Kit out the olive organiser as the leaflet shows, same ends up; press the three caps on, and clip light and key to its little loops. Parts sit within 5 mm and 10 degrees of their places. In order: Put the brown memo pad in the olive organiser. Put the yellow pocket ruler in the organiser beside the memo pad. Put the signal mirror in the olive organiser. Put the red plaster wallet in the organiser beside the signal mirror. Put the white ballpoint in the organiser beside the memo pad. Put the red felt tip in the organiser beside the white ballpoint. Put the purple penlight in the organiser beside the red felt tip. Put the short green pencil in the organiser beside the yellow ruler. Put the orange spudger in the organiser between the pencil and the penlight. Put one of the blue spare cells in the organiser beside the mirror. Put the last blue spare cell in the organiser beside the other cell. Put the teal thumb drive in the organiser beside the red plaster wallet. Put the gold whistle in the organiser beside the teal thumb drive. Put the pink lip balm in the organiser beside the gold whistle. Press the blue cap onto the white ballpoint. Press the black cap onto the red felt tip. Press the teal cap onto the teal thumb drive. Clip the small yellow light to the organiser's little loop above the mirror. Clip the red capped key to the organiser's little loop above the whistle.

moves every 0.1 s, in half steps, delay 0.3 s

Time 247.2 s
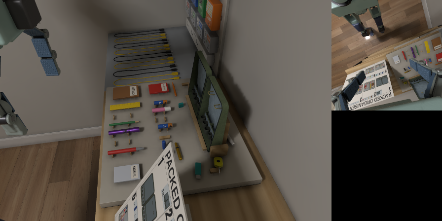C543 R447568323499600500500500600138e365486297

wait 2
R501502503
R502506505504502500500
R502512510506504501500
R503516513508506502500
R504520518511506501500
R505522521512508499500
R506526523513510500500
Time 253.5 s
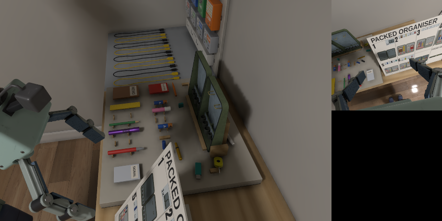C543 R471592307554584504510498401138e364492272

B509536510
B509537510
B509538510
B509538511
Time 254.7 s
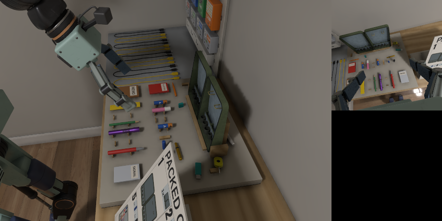C543 R479592363554584508519498402138e375492317

B505520505
B504517505
B503512504
B502508502
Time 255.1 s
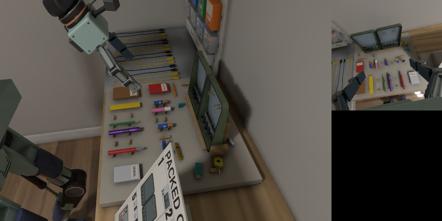C543 R480592378553584509521497402138e377492330

B501504501
hold
hold
hold
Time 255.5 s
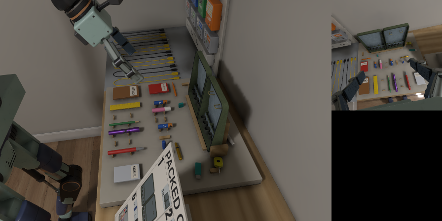C543 R480592386553584510522497403138e378492336

hold
hold
R495520521503496510500
R490540542506494516483
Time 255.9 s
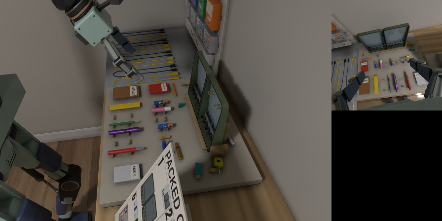C543 R480592386553584510522498403138e378492336

R493558556505494521500
R491570562504494525468
R490578566503494531500
R490580566496496537470
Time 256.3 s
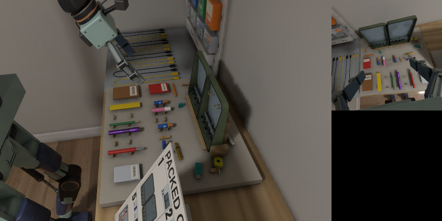C543 R479599393544589514525503403132e388494336

R488580570492498539500
R487578574491500538487
R484572575488504535500
R480566577484506533500
